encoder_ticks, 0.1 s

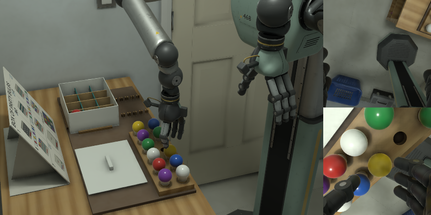R joints 87 23 -116 112 -65 -13 -37, 405 -86 122, 0 1 -100, -83 -56 -1, 46, tips 0 -33 145, 23 31 146, 0 31 147, -23 31 146. L joints 151 55 -130 130 -82 33 -115, 396 297 446, 0 0 -100, 0 -100 0, 126, tips 0 76 145, 23 -74 147, 0 -74 147, -23 -74 147. Torso joints 869. Base. Camera 1145 987 1014, -47 -72 -51, -84 55 0
3037,2309,729,3324,1307,1902,1631,46,0,-33,145,23,31,146,0,31,147,-23,31,146,3769,2677,573,3523,1121,2422,741,126,0,76,145,23,-74,147,0,-74,147,-23,-74,147,869,0,0,2048

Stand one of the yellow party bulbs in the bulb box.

3033,2309,726,3321,1310,1898,1627,46,0,-32,144,23,31,146,0,32,147,-23,31,146,3769,2677,573,3523,1120,2422,740,126,0,76,145,23,-74,147,0,-74,147,-23,-74,147,869,0,0,2048
